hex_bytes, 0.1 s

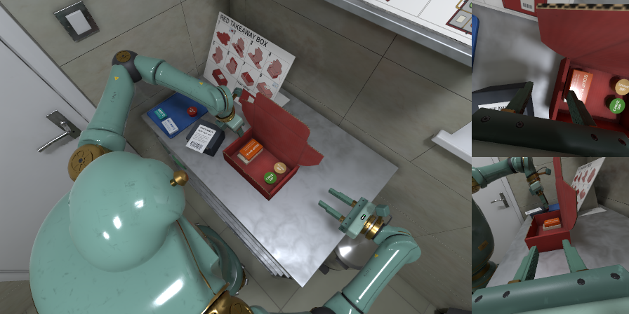R 262 688 202, -69 21 69, 70 -1 71, 45. L -34 703 486, 18 97 18, 70 0 -72, 62. Base. Camera 1670, -4 89 46, 100 4 0

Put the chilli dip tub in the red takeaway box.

8008008008008008009757DD6AB7F68008008006F0800800800
